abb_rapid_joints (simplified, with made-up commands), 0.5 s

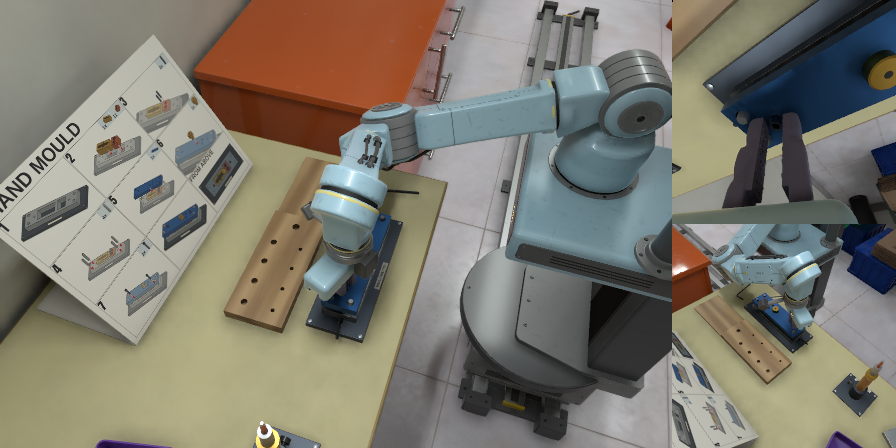R joints -14 105 118 94 151 -165 -164, 422 421 808, -1 0 -100, -34 -94 0, 13. Torso joints 430. Camera 289 852 1520, 21 -58 -79, -95 -33 -1
MoveAbsJ [-14.1,104.8,118.3,93.5,150.8,-165.0,-164.4], v10, fine, tool0;
g_MoveTo 13.5;
Set_torso [429.8];

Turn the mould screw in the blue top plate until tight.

MoveAbsJ [-12.2,99.6,111.4,92.9,138.9,-145.0,-142.2], v60, fine, tool0;
g_MoveTo 0.5;
Set_torso [428.4];
